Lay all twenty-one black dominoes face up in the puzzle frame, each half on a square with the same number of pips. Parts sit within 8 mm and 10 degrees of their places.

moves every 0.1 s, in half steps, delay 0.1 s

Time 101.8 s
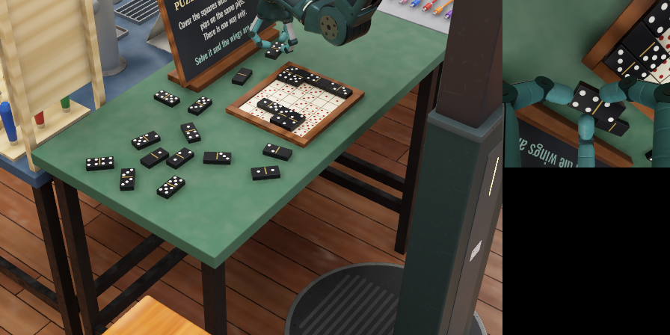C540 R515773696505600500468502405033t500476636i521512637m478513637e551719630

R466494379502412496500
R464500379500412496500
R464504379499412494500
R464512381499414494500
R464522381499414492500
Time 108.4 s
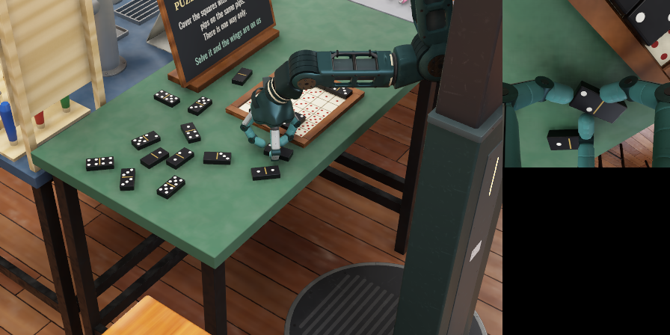C540 R510785615500600500591500459034t500475636i522512637m478513637e592721610

R497464512500506500500
R493458531498532498500
R490454549498560496500
R486464568497578494500
R483478582499588494500
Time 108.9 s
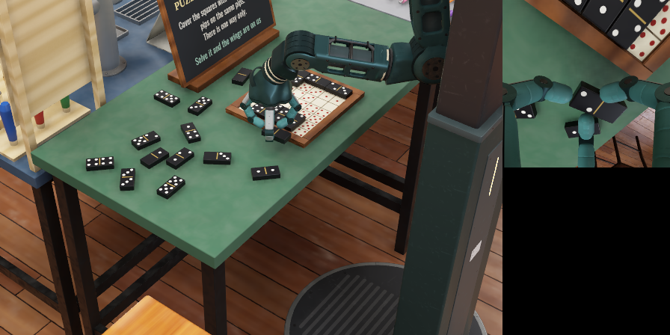C540 R509775623501600499575498434034t500475636i522512637m478513637e585723608

R482490591501594494500
R482498591501594494500
R482502591501594492500
R482504591503594492500
R482510591503594490500
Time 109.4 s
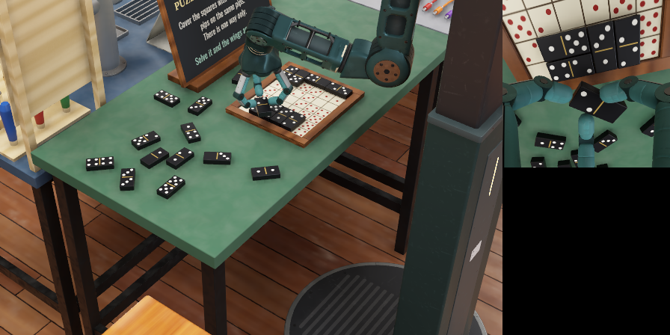C540 R504773646504600495499495400034t500475636i522512637m478513637e561724612

R485520582503588490500
R489526560503570492500
R495528531503548494500
R499518512502524498500
R500504502502508500500
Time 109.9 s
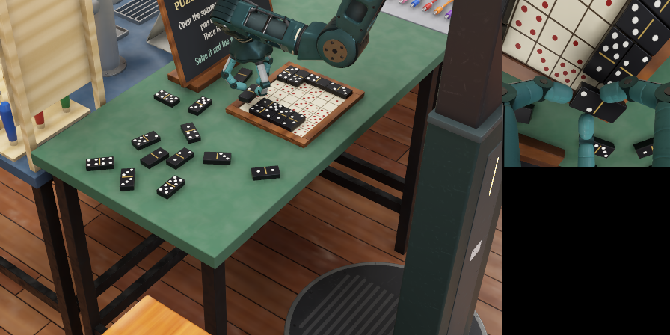C540 R501779662507599493439499421034t500475636i522512637m478513637e545719622

hold
hold
hold
hold
hold
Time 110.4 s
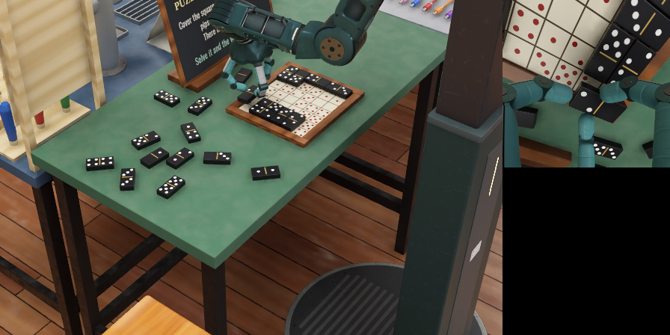C540 R501779662507600494438500421034t500475636i522512637m478513637e545719622

R502504500496500502500
R502510500494502505500
R502514502
R500516500
R502512498
